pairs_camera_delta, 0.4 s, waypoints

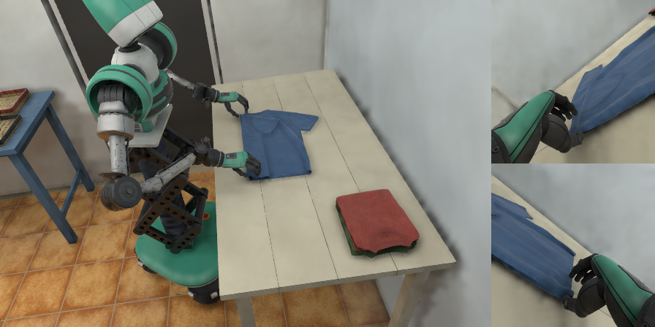R 19 31 1375, 51 62 59, 85 -45 -27, 36, tips 15 22 124, 21 73 125, 4 73 125, -13 73 122, -28 75 109. L -20 -245 1703, 51 63 58, -85 44 27, 32, tips 15 -23 124, 21 -70 125, 4 -70 126, -13 -70 122, -27 -73 109. Base. Camera 1751, -11 -76 -65

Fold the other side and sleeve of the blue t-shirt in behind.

R: position x=-13 y=+0 z=-5 rotation rx=-0.4 ry=-3.7 rz=+4.4 grip=+1 thumb thumb_x=+0 thumb_y=-1 thumb_z=+0 index index_x=+0 index_y=+0 index_z=+0 middle middle_x=+0 middle_y=+0 middle_z=+0 ring ring_x=+0 ring_y=+0 ring_z=+0 little little_x=+0 little_y=+0 little_z=+0 | L: position x=-14 y=-2 z=+0 rotation rx=-0.7 ry=-4.1 rz=+4.2 grip=+1 thumb thumb_x=+0 thumb_y=+0 thumb_z=+0 index index_x=+0 index_y=+0 index_z=+0 middle middle_x=+0 middle_y=+0 middle_z=+0 ring ring_x=+0 ring_y=+0 ring_z=+0 little little_x=+0 little_y=+0 little_z=+0
